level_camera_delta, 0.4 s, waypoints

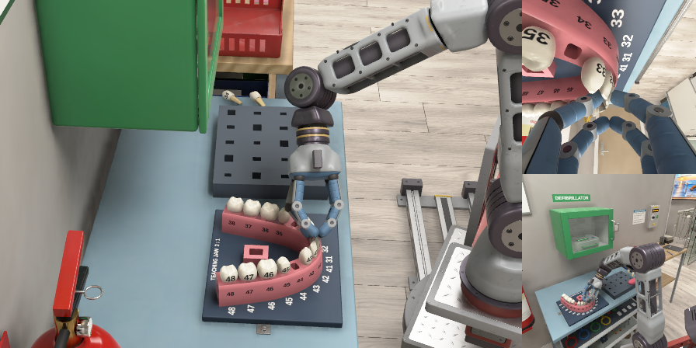R 125 1003 1172, 6 72 -69, 100 0 8, 7, tips 18 -14 147, 18 9 147, -18 7 147, -18 -7 148. Base. Camera 1100, 2 60 80, 100 -3 0

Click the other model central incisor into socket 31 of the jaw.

R499504500500500500493t500530482i500457466m500458466r500543465 B500500500
